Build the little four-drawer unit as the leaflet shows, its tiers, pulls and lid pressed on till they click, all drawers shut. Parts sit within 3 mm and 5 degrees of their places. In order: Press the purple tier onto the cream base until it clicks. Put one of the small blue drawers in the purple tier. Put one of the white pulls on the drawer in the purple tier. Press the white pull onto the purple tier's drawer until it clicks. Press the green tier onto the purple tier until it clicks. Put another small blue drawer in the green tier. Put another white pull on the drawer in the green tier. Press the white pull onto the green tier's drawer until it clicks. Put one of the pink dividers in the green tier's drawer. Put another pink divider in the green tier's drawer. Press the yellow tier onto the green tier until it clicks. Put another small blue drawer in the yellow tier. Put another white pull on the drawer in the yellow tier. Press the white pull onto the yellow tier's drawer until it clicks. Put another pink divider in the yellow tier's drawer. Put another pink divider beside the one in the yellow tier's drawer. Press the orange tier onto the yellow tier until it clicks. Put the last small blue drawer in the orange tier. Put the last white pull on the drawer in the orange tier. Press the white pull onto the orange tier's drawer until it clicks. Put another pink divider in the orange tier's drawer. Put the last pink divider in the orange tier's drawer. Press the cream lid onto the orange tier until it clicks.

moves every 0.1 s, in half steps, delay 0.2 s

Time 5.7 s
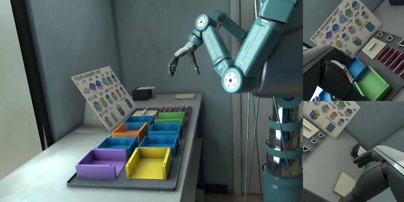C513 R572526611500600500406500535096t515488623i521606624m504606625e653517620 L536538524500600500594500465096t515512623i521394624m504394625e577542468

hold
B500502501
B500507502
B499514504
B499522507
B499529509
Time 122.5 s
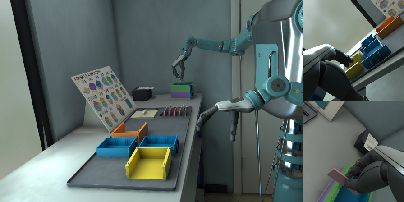C513 R544560638516599498408516535000t515540624i522552625m504554625e629521627 L548576437458591501591542498096t515512623i521394624m504394625e656559410

R512512527
R504504509
hold
hold
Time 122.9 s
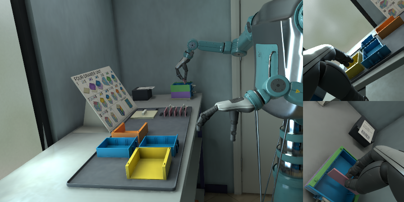C513 R549564650519598497409519536000t515540624i522552625m504554625e632522626 L548576437458591501591542498096t515512623i521394624m504394625e656559410

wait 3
Rt504516494
R498500500
hold
hold
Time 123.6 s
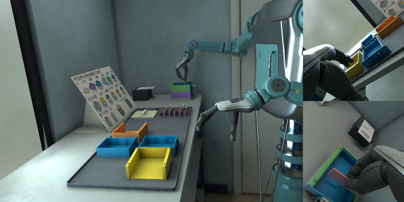C513 R549564650519598498409519537000t515540624i522552625m504554625e632522626 L548576437458591500591542498096t515512623i521394624m504394625e656559410

hold
R496502499500504498500
R492506498498506498500
R494510499
R498512498
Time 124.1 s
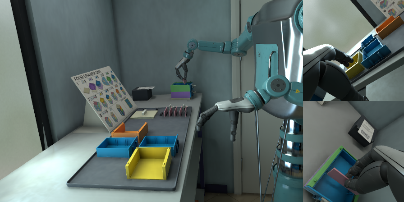C513 R549565650519598498409519538000t516540624i522552625m504554625e631522626 L548576437458591500591542498096t515512623i521394624m504394625e656559410

R500512498
R500510500
R496506501
R496506501502502502500
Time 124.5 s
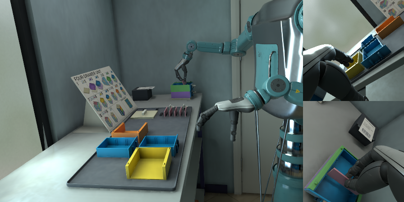C513 R548567649520598497410520539000t516540624i522552625m504554625e630522626 L548576437458591500591542498096t515512623i521394624m504394625e656559410

R500504500505500513500
R509502496509500526500
R516504493511500533500
R515506495511500533500
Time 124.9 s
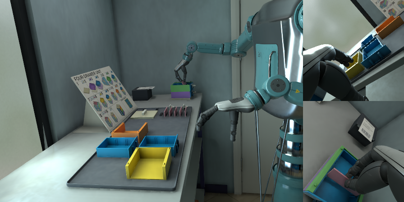C513 R547568650516599498409516539000t516540624i522552625m504554625e632524625 L548576437458591500591542498096t515512623i521394624m504394625e656559410

R511506496507500522500
R506508499504500511500
hold
hold
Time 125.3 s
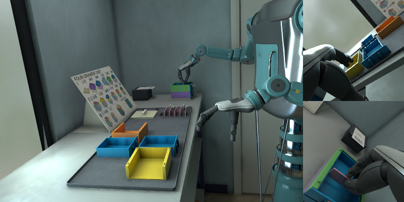C513 R550569649495600505408493540000t516540624i522552625m504554625e643534619 L548576437458591501591542498096t515512623i521394624m504394625e656559410

hold
R500510500
R500520500
R500520500
